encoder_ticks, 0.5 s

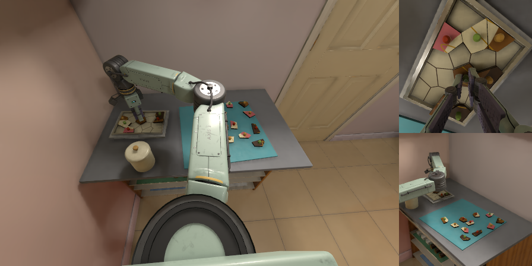R joints 15 95 -88 80 -86 93 -54, 764 253 45, 0 0 -100, 87 49 0, 11. Torso joints 498. Base. Camera 232 -5 542, 63 -4 -77, -7 -100 0
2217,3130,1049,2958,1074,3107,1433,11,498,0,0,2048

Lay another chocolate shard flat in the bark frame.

2217,3130,1050,2958,1075,3108,1433,26,498,0,0,2048
